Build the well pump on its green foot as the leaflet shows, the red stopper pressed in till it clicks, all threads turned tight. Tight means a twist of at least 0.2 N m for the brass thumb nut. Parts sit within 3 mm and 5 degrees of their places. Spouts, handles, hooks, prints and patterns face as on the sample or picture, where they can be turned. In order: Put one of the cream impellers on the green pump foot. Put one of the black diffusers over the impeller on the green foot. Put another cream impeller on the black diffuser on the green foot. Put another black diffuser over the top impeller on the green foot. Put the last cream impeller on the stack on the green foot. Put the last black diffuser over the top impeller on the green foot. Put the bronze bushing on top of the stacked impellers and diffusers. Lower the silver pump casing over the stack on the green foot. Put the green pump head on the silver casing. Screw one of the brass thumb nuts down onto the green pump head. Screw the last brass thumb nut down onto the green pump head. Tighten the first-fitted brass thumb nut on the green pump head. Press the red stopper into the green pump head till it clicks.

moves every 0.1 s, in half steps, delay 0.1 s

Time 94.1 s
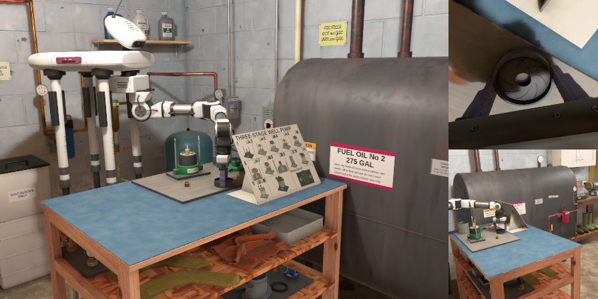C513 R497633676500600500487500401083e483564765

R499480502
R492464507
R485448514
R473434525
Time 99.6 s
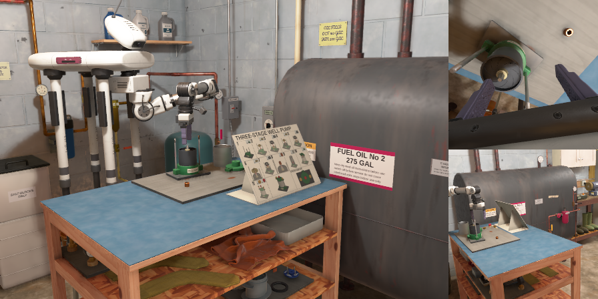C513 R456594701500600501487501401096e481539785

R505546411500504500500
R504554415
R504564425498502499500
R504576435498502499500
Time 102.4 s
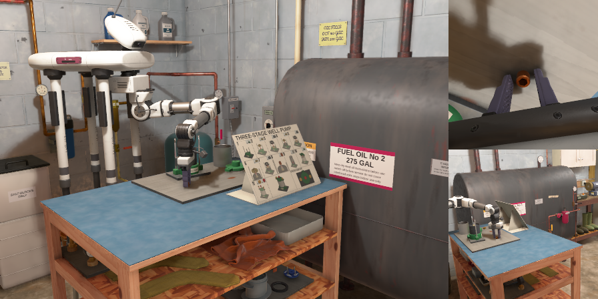C513 R457634673500600501482501402026e482559758

hold
hold
hold
R500494503500500500496
R500480503
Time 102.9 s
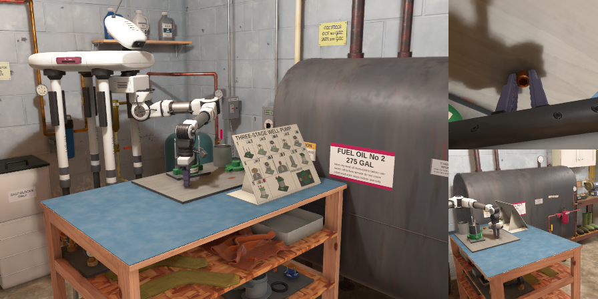C513 R457633673500600501482501402018e482559758

R500462510
R499446522500498500500
R498432536502494501500
R498420549502490501500
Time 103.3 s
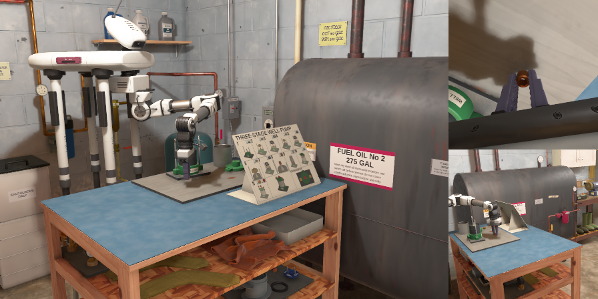C513 R457620679500600501485501401018e482553763

R497418560500488500500
R496418565500486500500
R497420570502486501500
R497422570502486501500
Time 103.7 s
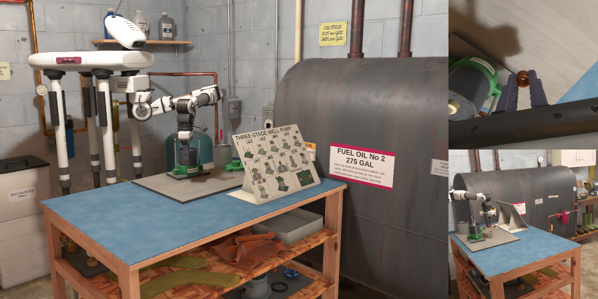C513 R456603693500600501495501400018e482543778

R496430578502488501500
R496440585502488501500
R495460586500488500500
R496486582500490500500
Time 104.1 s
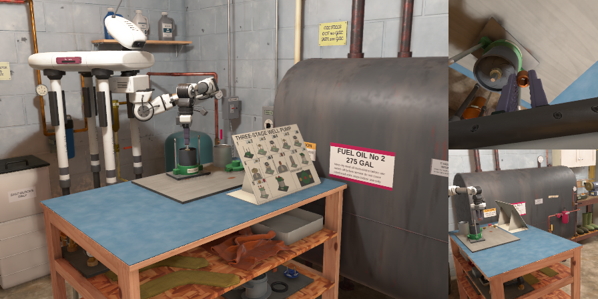C513 R456592711500600500504500400018e478536796

R496508565502494501500
R497520538502496501500
R499518514
hold
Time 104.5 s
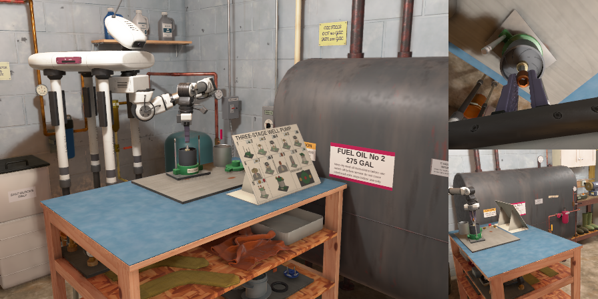C513 R455595718500600501506501400018e476538805

R500502500
hold
hold
R500506500
R500514500
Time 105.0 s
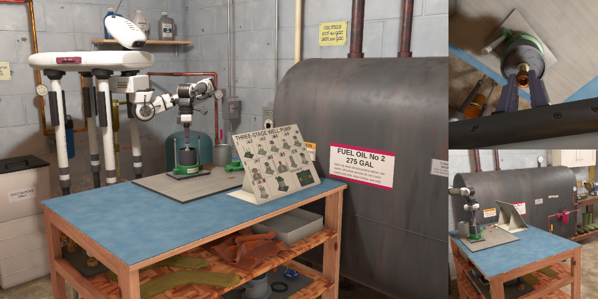C513 R455596718500600501506501400018e477538805

R500518500
R500518500
R500516500
R500516500
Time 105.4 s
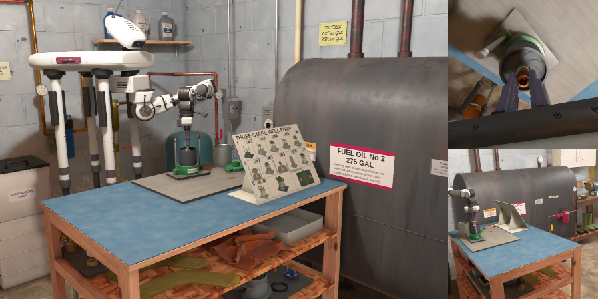C513 R455600718500600501506501400018e477540805

R500518500
R500516500
R500508500
R500502500
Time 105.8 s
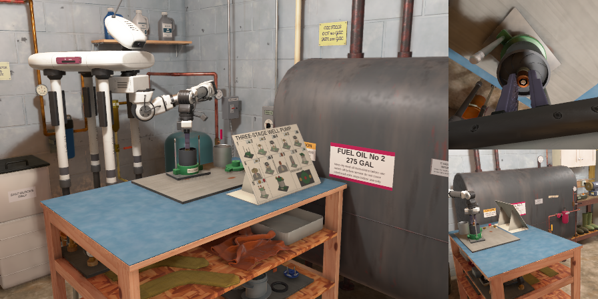C513 R455602718500600501506501400018e478541805

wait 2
R500500500500500500540
R500500500500500500540
R500498500500500500540
R502494501500500500540
R505488504500500500540
R510480510500500500540
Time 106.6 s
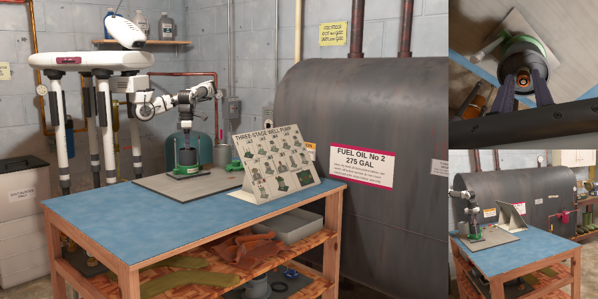C513 R455602718500600501506501400042e477541806

R522478527500500500540
R537484543500500500540
R551492559500500500539
R562500570
